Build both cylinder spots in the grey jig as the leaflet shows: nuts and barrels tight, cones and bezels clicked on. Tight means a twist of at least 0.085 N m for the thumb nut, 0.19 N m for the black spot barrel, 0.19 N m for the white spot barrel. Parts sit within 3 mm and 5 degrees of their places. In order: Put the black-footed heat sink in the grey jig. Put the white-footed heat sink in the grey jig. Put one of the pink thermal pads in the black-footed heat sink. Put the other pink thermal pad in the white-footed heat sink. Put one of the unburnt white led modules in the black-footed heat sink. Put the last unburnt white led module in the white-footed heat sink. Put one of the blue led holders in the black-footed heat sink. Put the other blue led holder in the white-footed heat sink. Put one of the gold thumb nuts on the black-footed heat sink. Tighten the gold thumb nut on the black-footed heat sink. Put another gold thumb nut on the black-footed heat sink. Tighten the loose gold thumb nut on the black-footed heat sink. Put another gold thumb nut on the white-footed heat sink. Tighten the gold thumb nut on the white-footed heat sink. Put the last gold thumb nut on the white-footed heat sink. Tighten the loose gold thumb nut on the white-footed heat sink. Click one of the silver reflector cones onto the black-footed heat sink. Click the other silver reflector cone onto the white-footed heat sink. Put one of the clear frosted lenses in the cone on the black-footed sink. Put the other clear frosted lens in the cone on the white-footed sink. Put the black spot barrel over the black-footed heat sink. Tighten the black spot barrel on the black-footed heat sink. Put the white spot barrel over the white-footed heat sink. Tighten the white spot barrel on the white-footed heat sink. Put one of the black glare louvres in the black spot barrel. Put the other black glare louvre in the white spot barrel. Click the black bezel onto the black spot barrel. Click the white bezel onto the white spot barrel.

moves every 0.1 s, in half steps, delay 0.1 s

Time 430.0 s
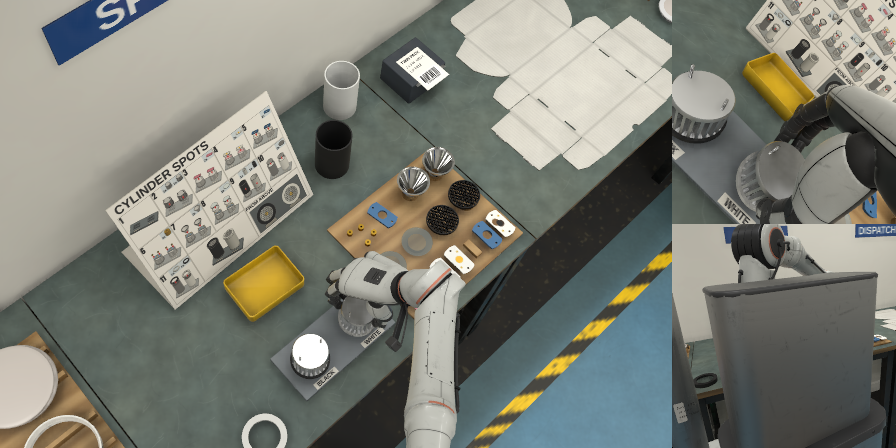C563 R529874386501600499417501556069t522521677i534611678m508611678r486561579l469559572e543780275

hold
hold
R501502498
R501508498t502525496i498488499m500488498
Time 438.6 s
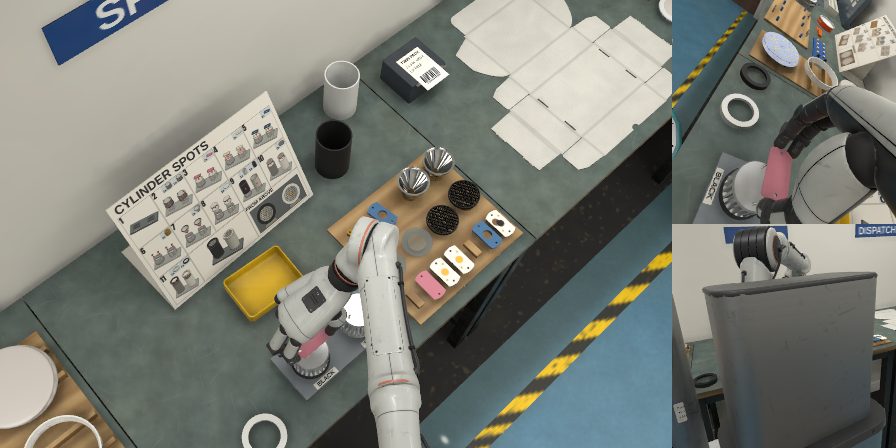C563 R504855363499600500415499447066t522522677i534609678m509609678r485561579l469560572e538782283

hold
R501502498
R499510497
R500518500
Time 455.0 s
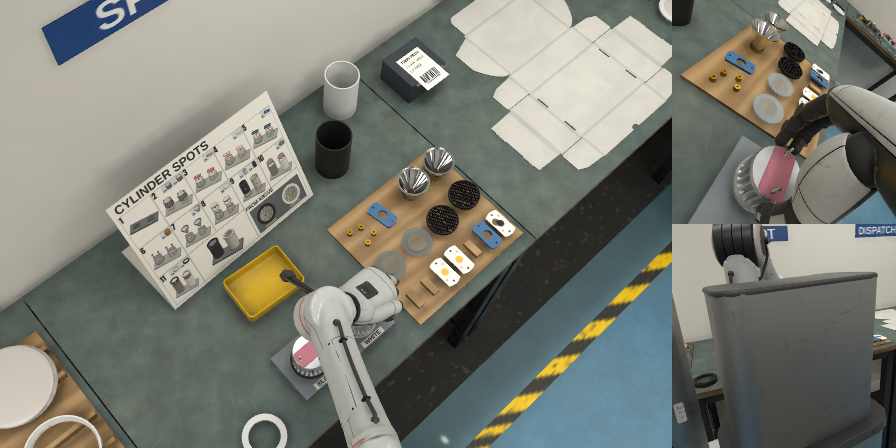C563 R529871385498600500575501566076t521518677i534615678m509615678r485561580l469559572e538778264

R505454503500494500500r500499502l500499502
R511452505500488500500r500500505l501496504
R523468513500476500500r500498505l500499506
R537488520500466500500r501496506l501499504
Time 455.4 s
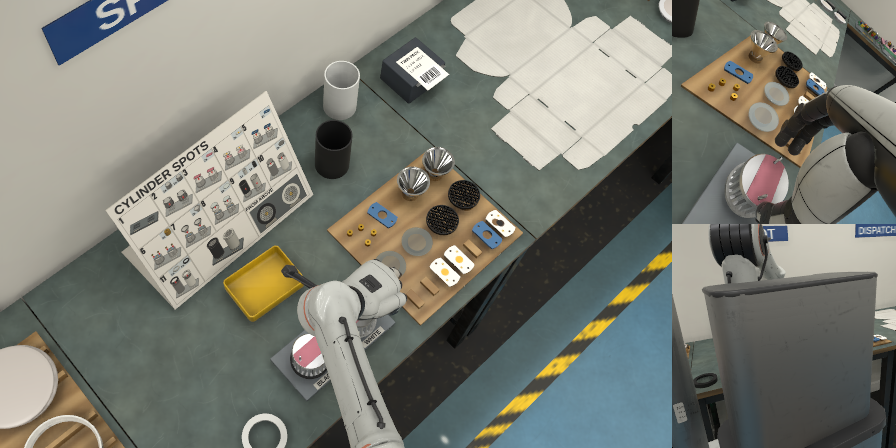C563 R531862386498600500571501570076t521518677i534615678m509615678r486560582l469557574e539778261

R544502523500464500500r500497506l500501505
R544506523500462500500r500498505
R544510525503462499500l501500502
R544510525503464499500r500500503l501500502
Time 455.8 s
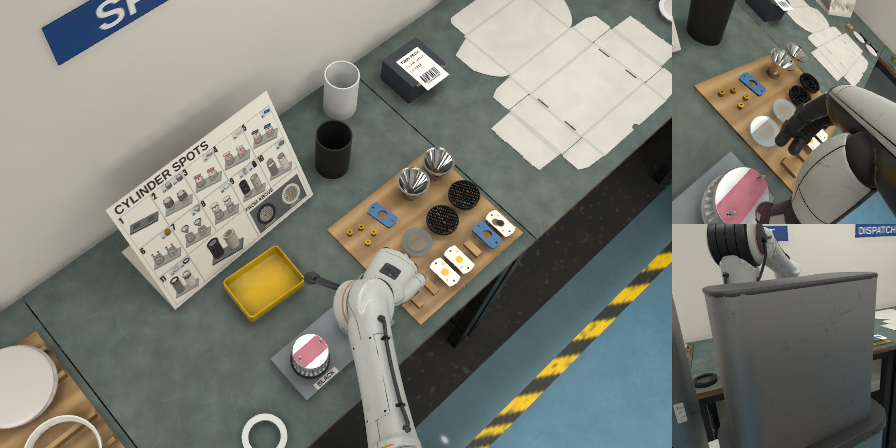C563 R539862391498600498549502587076t521518677i534615678m509615678r486556590l469557581e540778260

R544512523503464499500
R546512524503464499500r500501502l500499502
R546514524504464502500
R544516523502464501500
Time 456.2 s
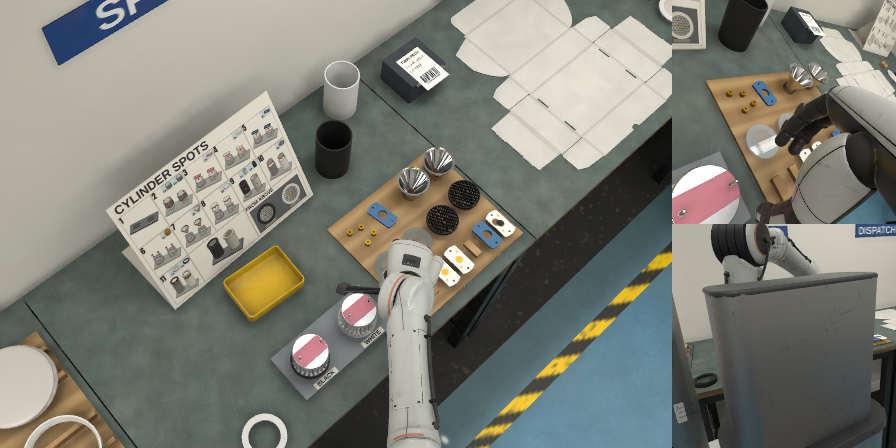C563 R549864396500600498522502597076t521518677i534615678m509615678r486557593l469557583e540778263

R544514523503464499500l501499501
R543514522504464502500
R543516522504464502500
R544518523502462501500
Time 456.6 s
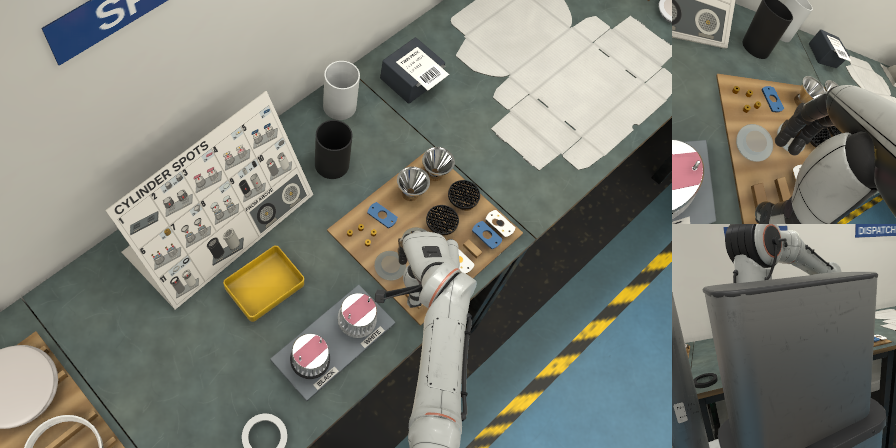C563 R558867402500600499494501600076t521518677i534615678m509615678r486557593l470555584e543779272

R543518522500464500500
R543518522500464500500
R542518524502462501500
R542518524502464501500
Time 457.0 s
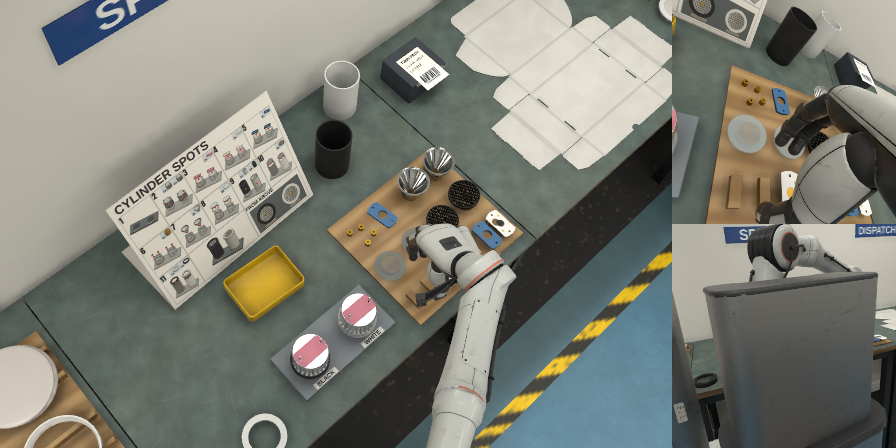C563 R568871407500600500465501594076t521518677i534615678m509615678r486557593l470555585e550782284

R541518521502464501500
R537516520500466500500
R532514517500472500500
R524510511500480500500
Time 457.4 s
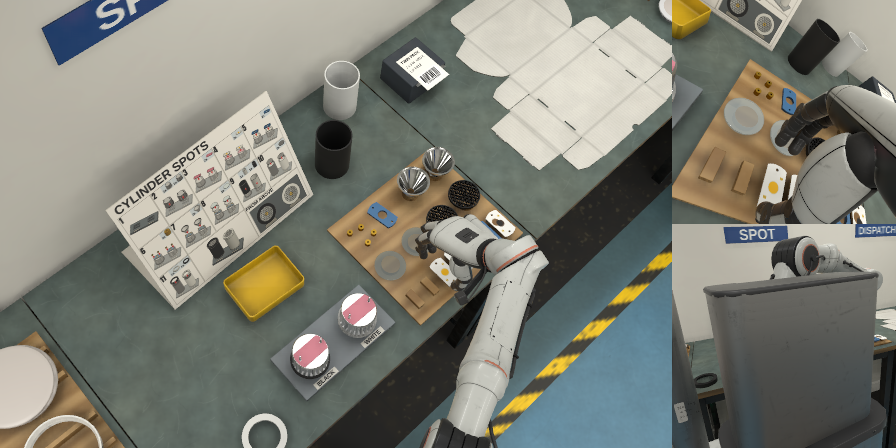C563 R576875412500600501440500580076t521518677i534615678m509615678r486557593l470555585e558789297

R512504503500490500500
hold
R498498499500500500500
hold
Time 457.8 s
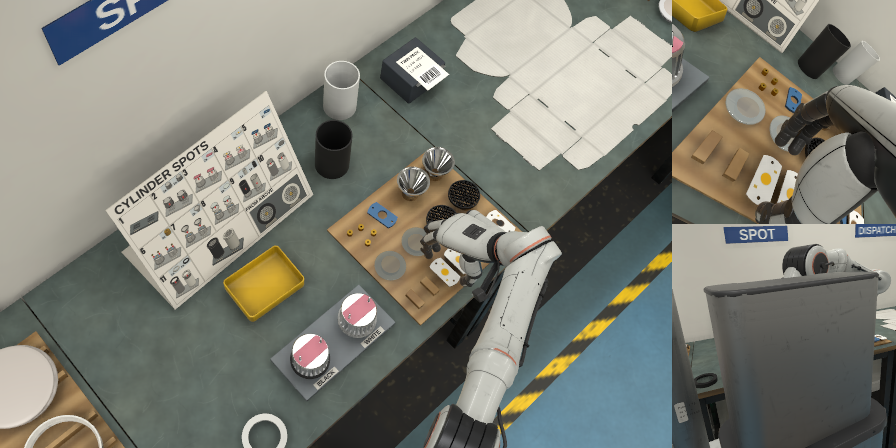C563 R580876414500600501433499574076t521518677i534615678m509615678r486557593l470555585e562793301

R501502498
R502512496502506501500
R502524496502510501500
R500532496502510501500
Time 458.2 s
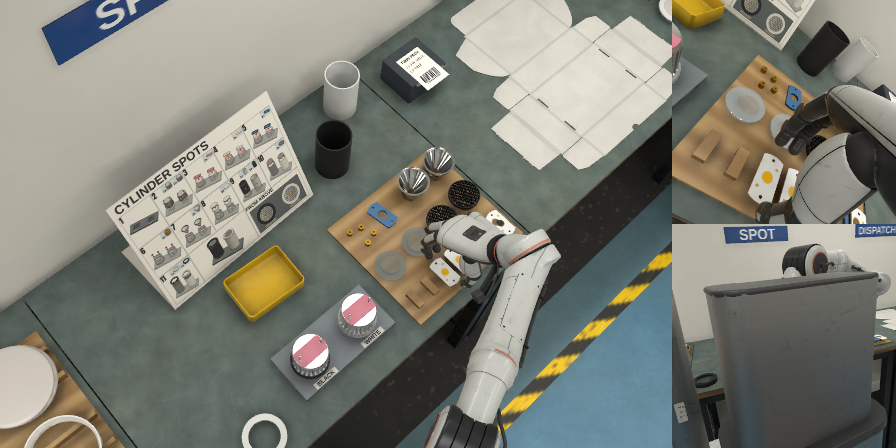C563 R580879414499600501435499576076t521518677i534615678m509615678r486557593l470555585e562793301

R499532497502508501500
R499526497
R499518497
hold
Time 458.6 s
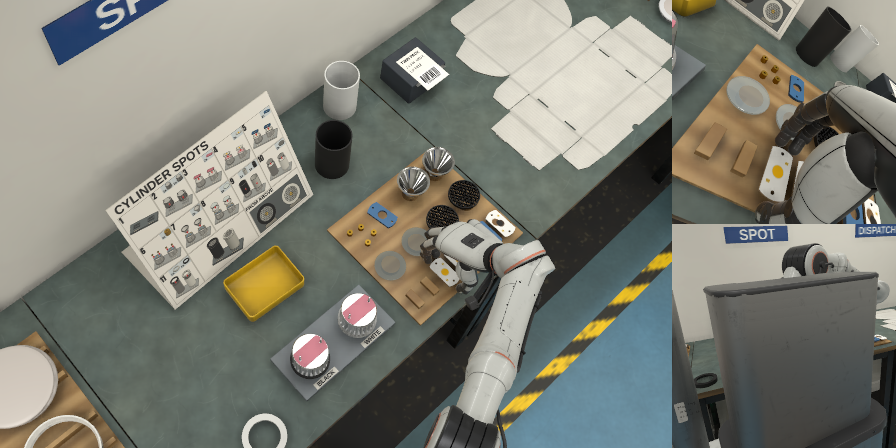C563 R580885414499600502438498579076t521518677i534615678m509615678r486557593l470555585e562793301

R498500499
hold
Rt500506500i500495500m500495500
Rt500510500m500490500
Rt500505500i500495500m500495500
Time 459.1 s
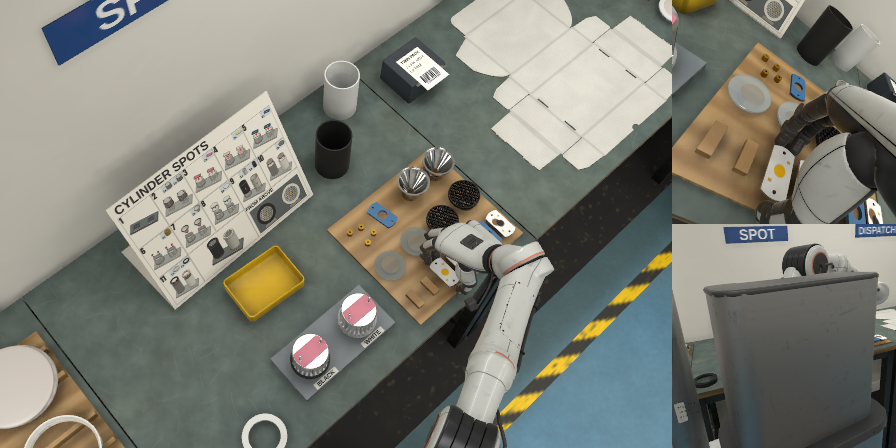C563 R580886414499600502438498579070t521521677i534612678m509612678r486557593l470555585e562793301

Rt500499500i499500500m500499500
Rt500503500i499498500m500499500l500500499
Rt501508499i499497500m500497499r500501496l500501497
Rt501511499i500496500m500495499r500500496l501501496
Rr500500496l501501496
Rt500510499i500494499m500494499r500500496l501501496
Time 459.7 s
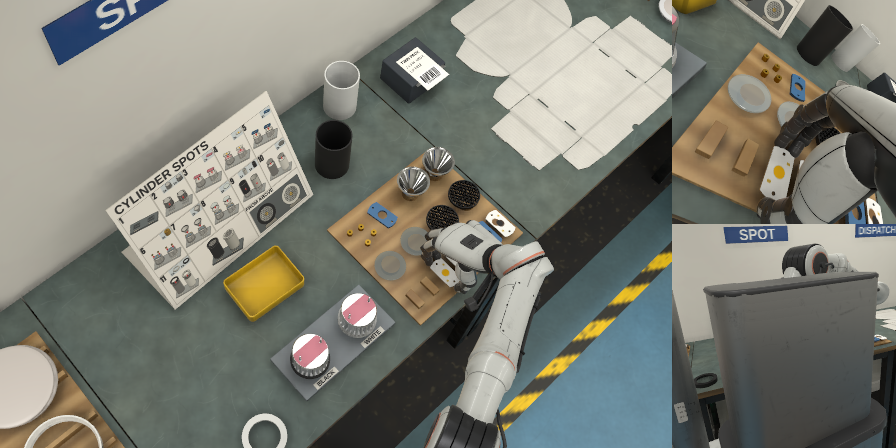C563 R580886414499600502438498579066t521523677i534610678m509610678r486557590l470556582e562793301

Rr500500496
Rr500501496l500501497
Rt500511499r500501496l500501497
hold
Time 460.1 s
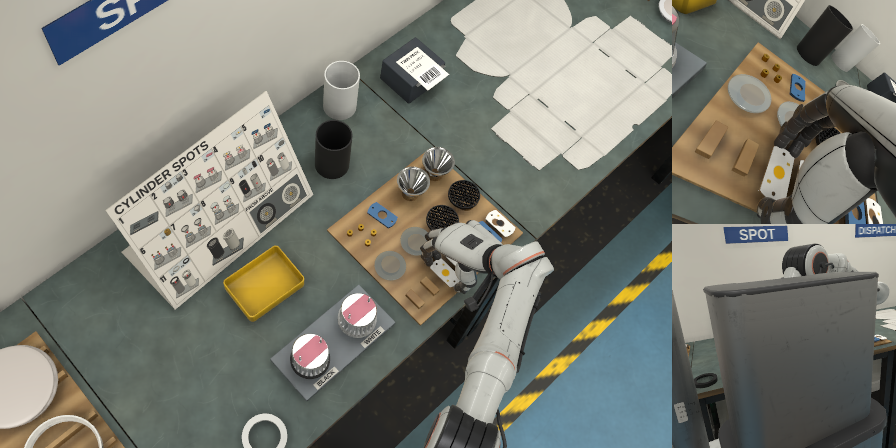C563 R580886414499600502438498579066t521523677i534610678m509610678r486557586l470557577e562793301

R501492498r499501496l500501497
R501478498
R492462494500506500500
R478450485500518500500r500502499l500501499
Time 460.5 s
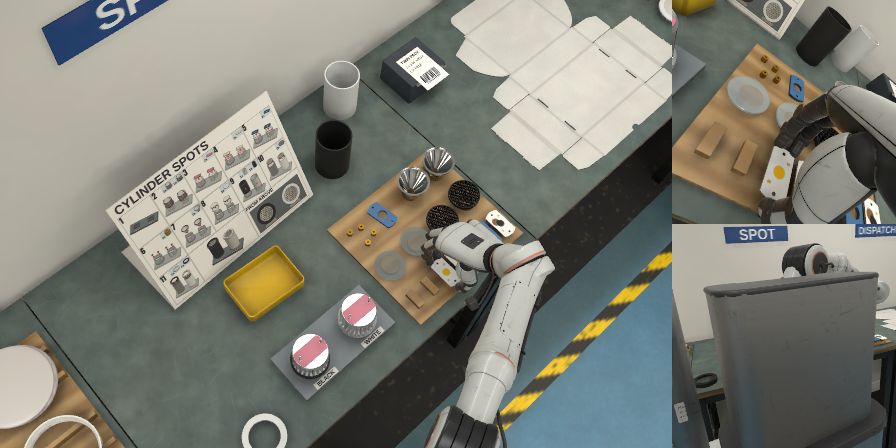C563 R580884414499600502438498579066t521523677i534609678m509610678r486559581l469559573e561792301

R463446474500530500500
R450450466500536500500
R442458460500536500500
R436462457500536500500
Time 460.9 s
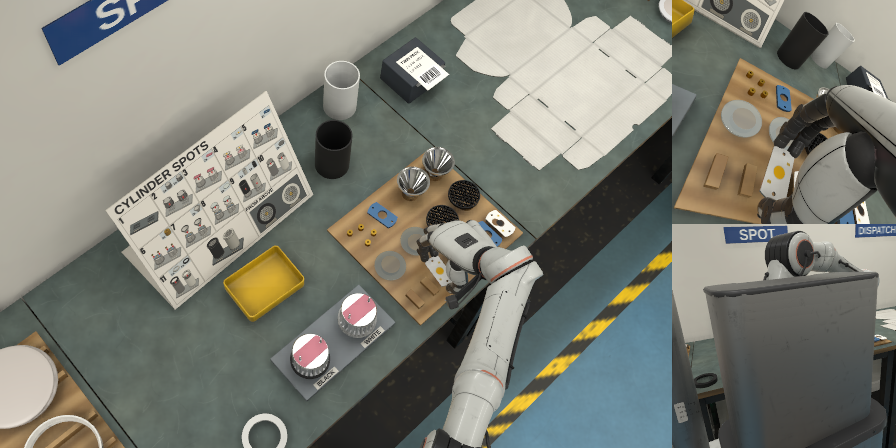C563 R573874409499600502455498590066t521523677i534609678m509610678r486560580l469560573e554785289

R436466457500536500500
R434470456498536499500
R434472456498534499500
R435474459498534499500
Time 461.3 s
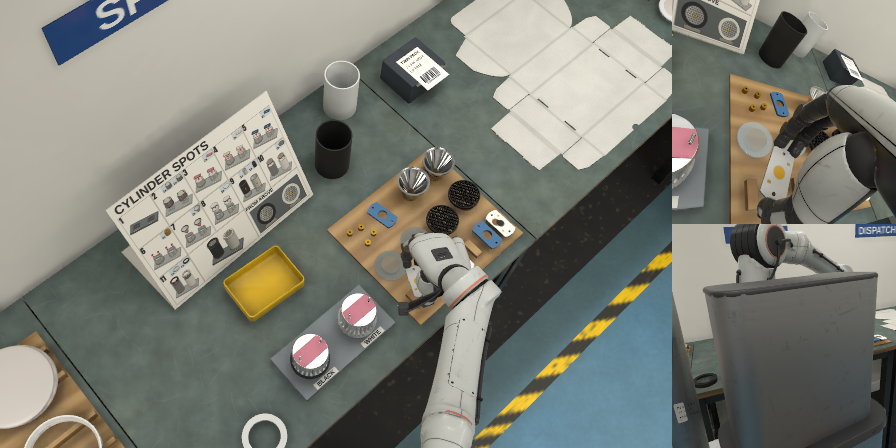C563 R559867400499600502483498598066t521523677i534609678m509610678r486560580l469560573e544779270

R439478461498534499500
R441480461498532499500
R439480461498532499500
R437480460497532501500
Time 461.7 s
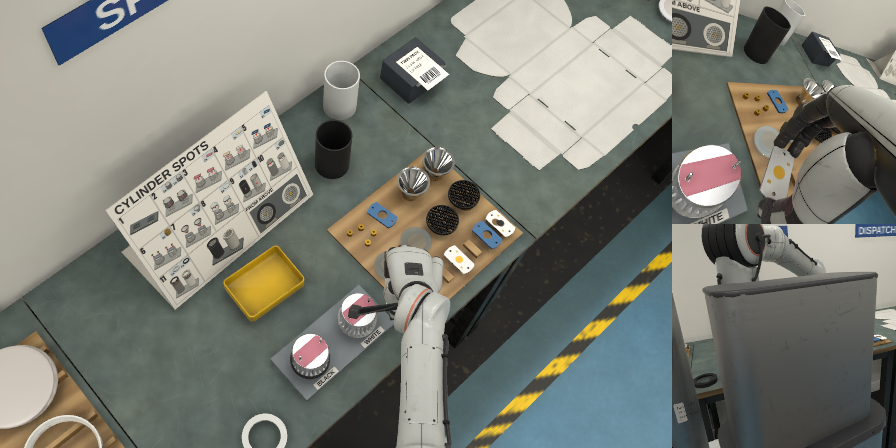C563 R546862391500600502509498600066t521523677i534609678m509610678r486560580l469560573e540778255

R436482457497534501500
R434482456497536501500
R433484455497536501500
R433484455497536501500
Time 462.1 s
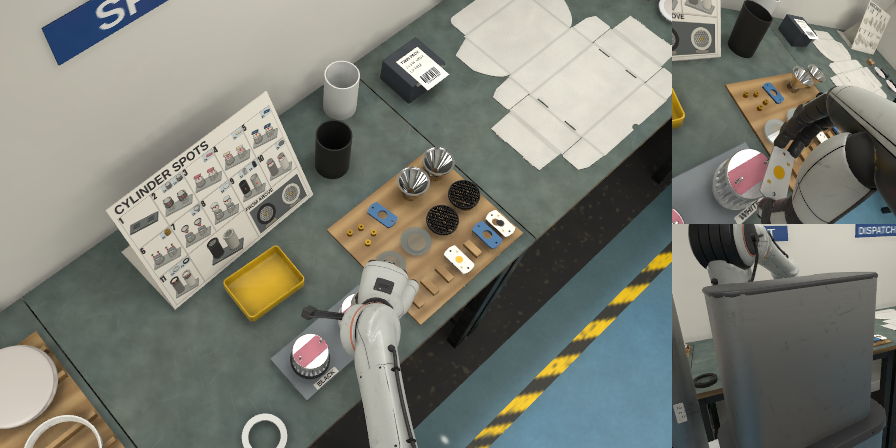C563 R532858381500600502535498593066t521523677i534609678m509610678r486560580l469560573e542778246

R433486455496538500500
R430488456496538500500
R430492456496536500500
R437496460496532500500
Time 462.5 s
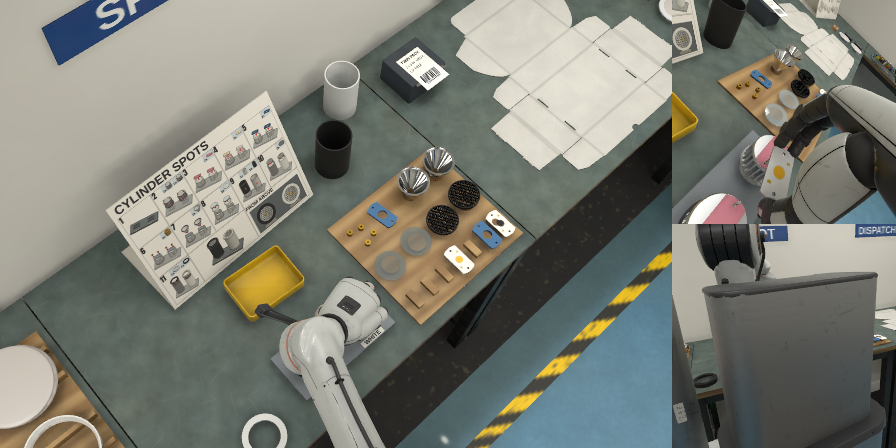C563 R517854371500600503561497579066t521523677i534609678m509610678r486560580l469560573e544778247

R446500464495528502500
R460506472495522502500t502511499r499501499
R474510484495516502500
R488508492
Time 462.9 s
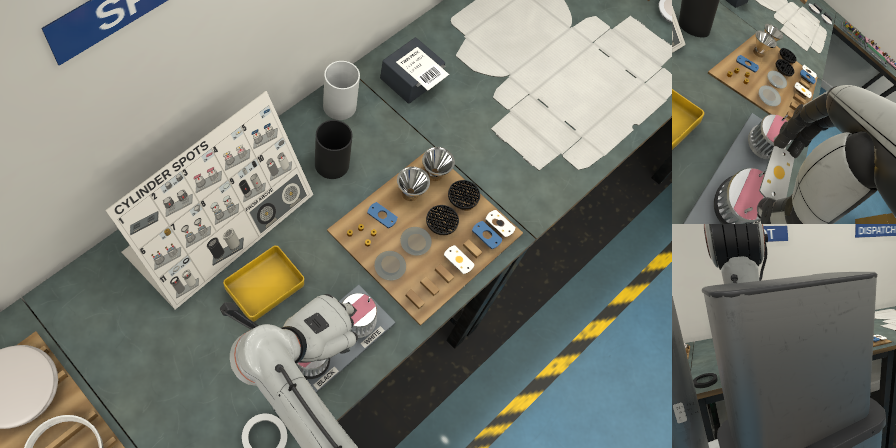C563 R506854364501600503576497564066t521523677i534609678m509610678r486560580l469560573e543778253

R497504496496502500500
hold
R500500500497500501500
hold
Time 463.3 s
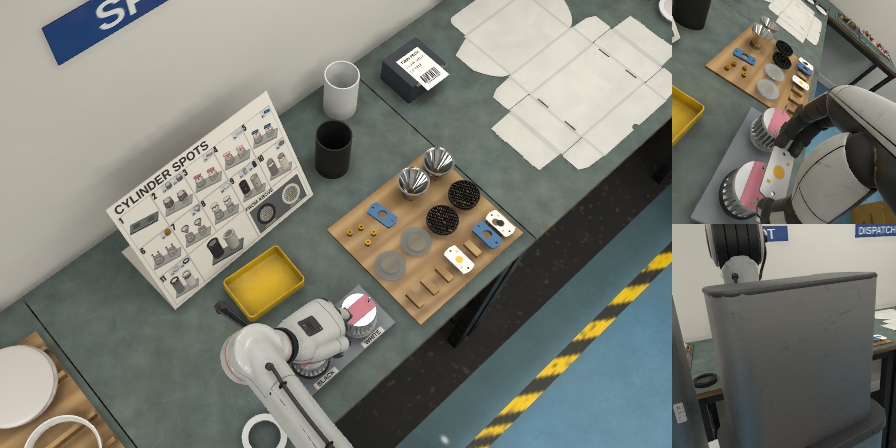C563 R504855363501600502579498562066t522523677i534609678m509609678r485561579l469560572e541778255

hold
R501508498
R501518498
R502526501
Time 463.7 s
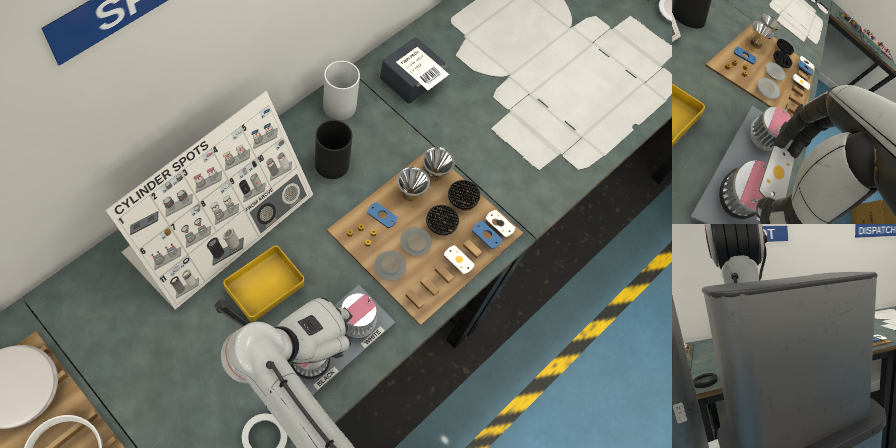C563 R504856362500600501579499562066t522523677i534609678m509609678r485561579l469560572e541778255

R502530501
R501528498498500499500t500511499
R501522498
R500516500
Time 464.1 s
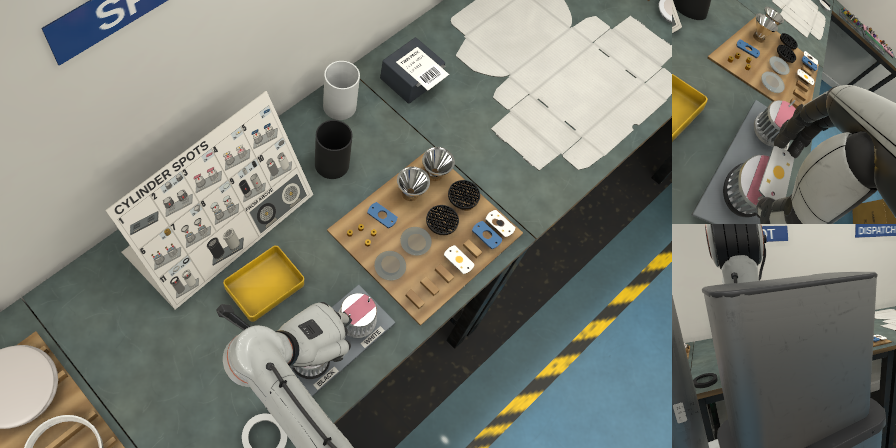C563 R504862362501600500579500562066t522523677i534609678m509609678r485561579l469560572e540778256

R500510500
R500506500
hold
R501502498
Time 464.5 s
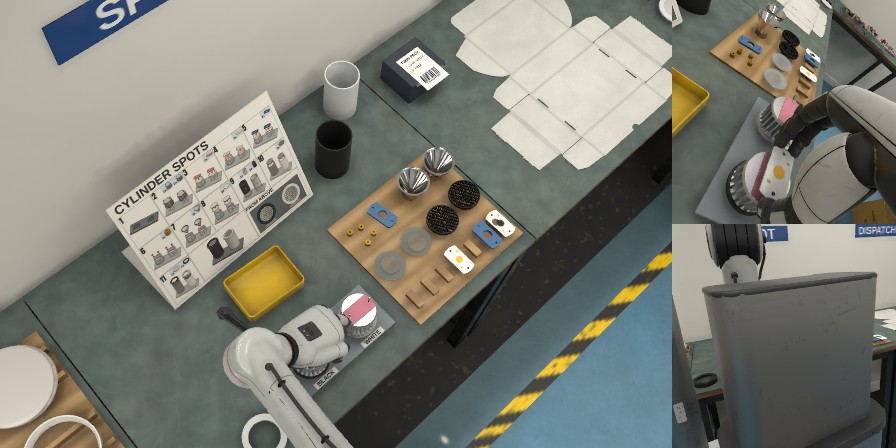C563 R504865363501600500579499562066t522523677i534609678m509610678r485561579l469560572e540778257

hold
hold
R503502499
hold
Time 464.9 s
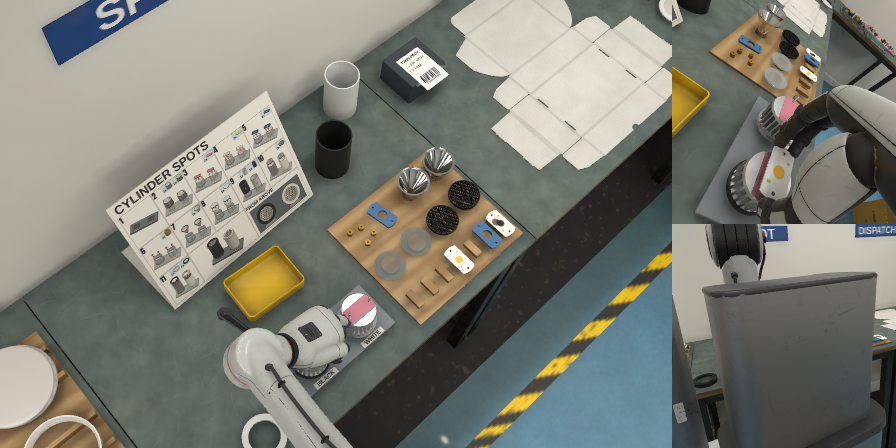C563 R504865362501600500579499562066t522523677i534610678m509610678r485561579l469560572e540778257

R502502501
hold
R498500499
hold
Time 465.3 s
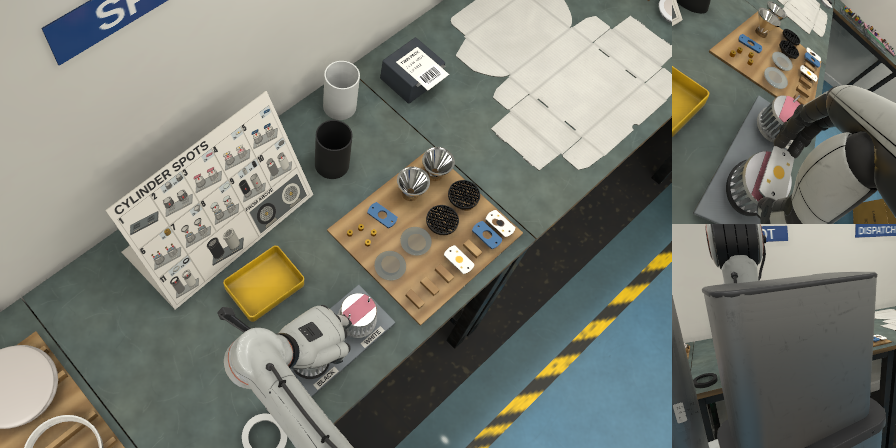C563 R504866363501600500579500562066t522523677i534610678m509610678r485561579l469560572e540778257

hold
hold
R503506499
R503514499
R500516500t499511499
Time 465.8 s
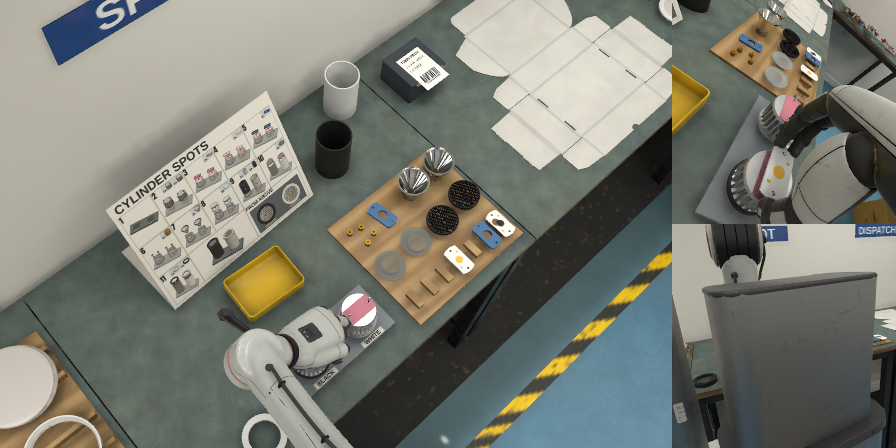C563 R504867362501600500579500562066t522523677i534610678m509610678r485561579l469560572e540778257

R500512500
R500510500
R501508498t500508499i500497500m500496499
R501504498t500503500i500499500m500499500
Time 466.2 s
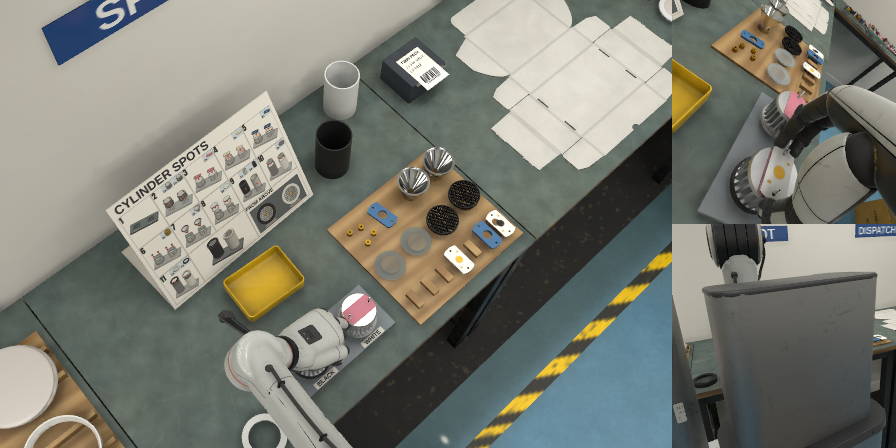C563 R504870363501600500579499562066t521523677i534609678m509610678r485561579l469560572e539778258

Rt500499500i500501500m500501500
Rt500498500i500501500m500501500
Rt500498500i500502500m500502500
Rt500498500i500502500m500502500
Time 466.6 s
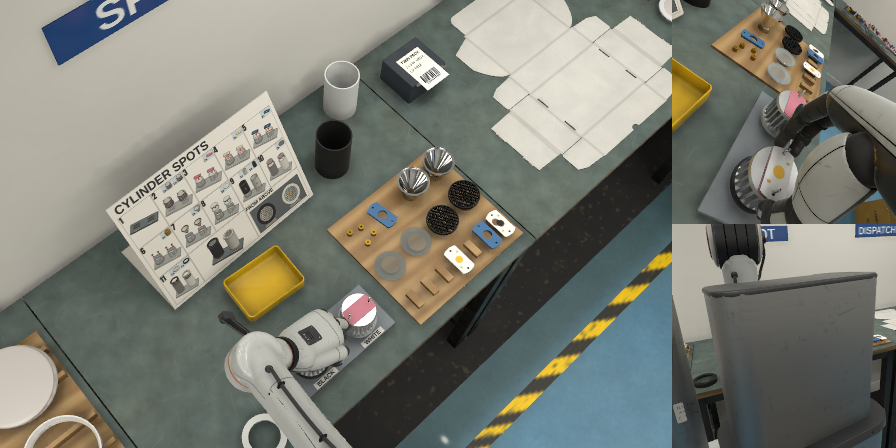C563 R504870363501600500579499562069t521521677i534611678m509611678r485561579l469560572e539778258

Rt500497500i500504500m500504500
Ri500503500m500503500
Ri500501500m500501500r500498503l501498503
Ri499500500r500499505l500498503
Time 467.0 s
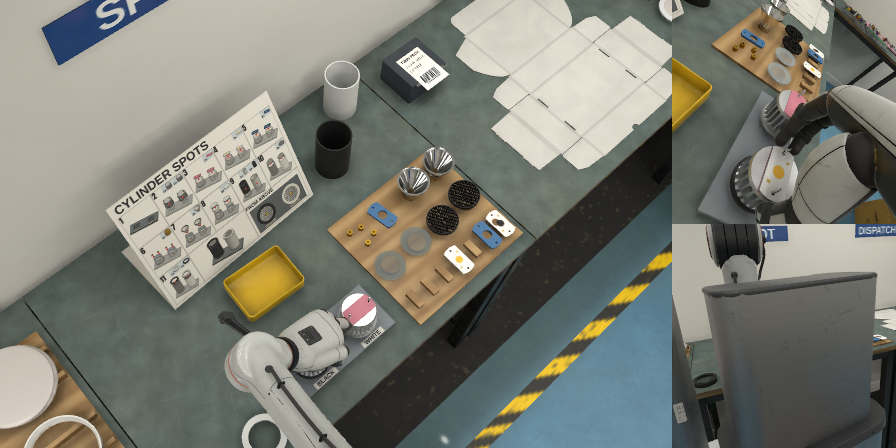C563 R504870362501600500579499562076t521518677i534615678m509615678r485561580l469560573e539778258

Rr501496507l501497507
Rt501500500r500498508l501499504
Rr500499506l502497505
Rr500501505l501498504
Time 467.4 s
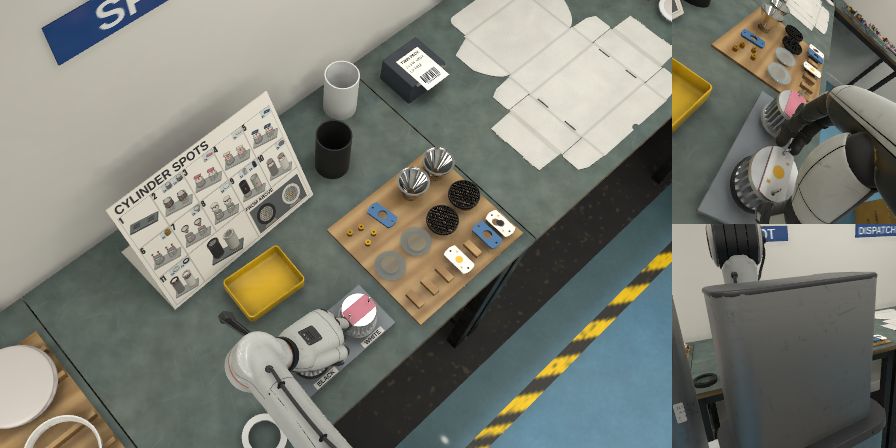C563 R504870362501600500579499562076t521518677i534615678m509615678r486557589l469557579e539778258

Rr500500503
Rr500500503l500500502
Rl500501502
R502500501
hold
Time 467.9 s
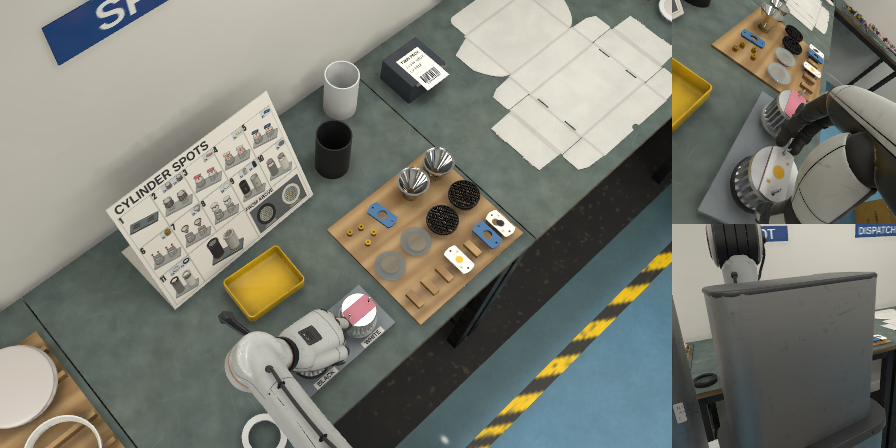C563 R504870362501600500579499562076t521518677i534615678m509615678r486557594l470555584e539778258

hold
hold
R500486500500498500500
R502472501500496500500
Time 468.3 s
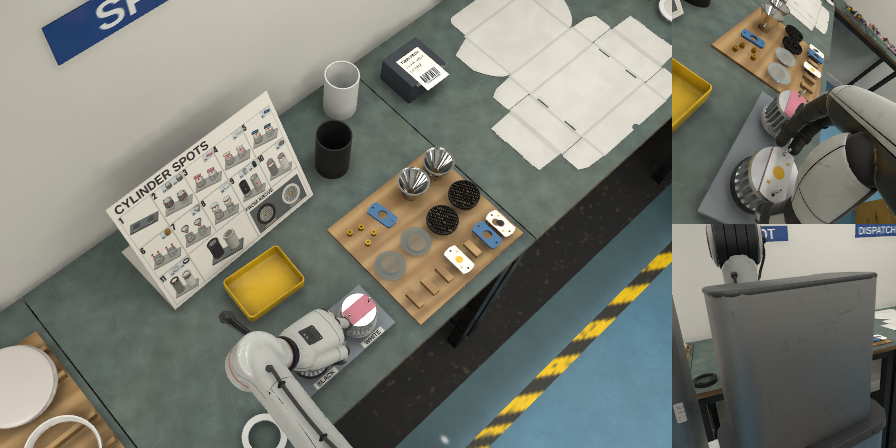C563 R504870363501600500579500562076t521518677i534615678m509615678r486557594l469556585e539778258

R509454504500488500500
R518444513500478500500
R538446527500468500500
R557458538500464500500
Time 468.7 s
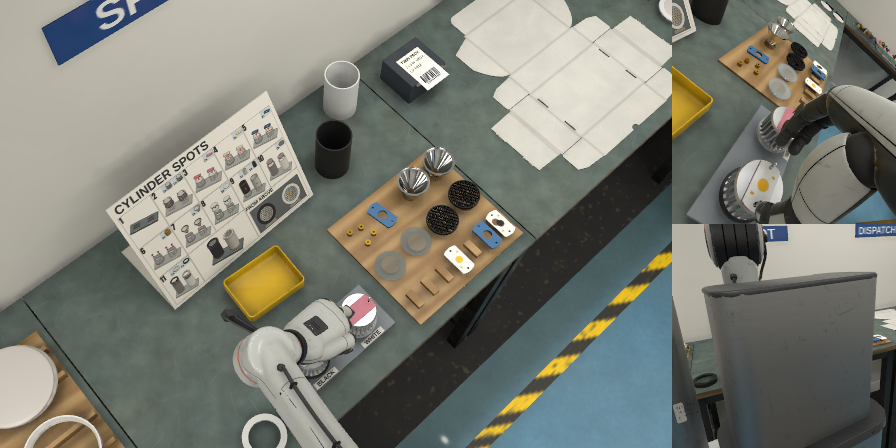C563 R507860365501600500570500571076t521518677i534615678m509615678r486557594l469556585e542778254

R567474545502464501500
R571486546502466501500
R572498549502466501500
R572504549504466502500
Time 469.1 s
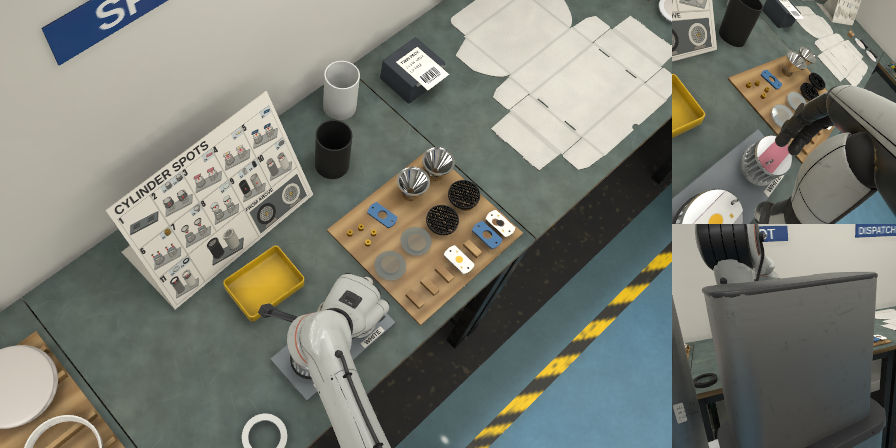C563 R522855375500600498548501588076t521518677i533615678m509615678r486557594l469556585e543778247

R574510550504464500500
R574512550504464500500
R571516546503466499500
R569516546504468500500
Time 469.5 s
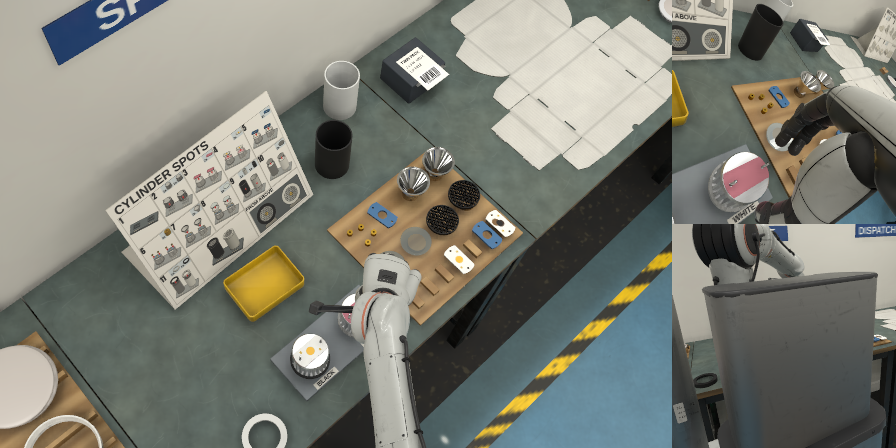C563 R537857386500600498521502598076t521518677i533615678m509615678r486557594l469556585e540778250

R569518546504468500500
R571520546503468499500
R570524548502466501500
R570526548502466501500
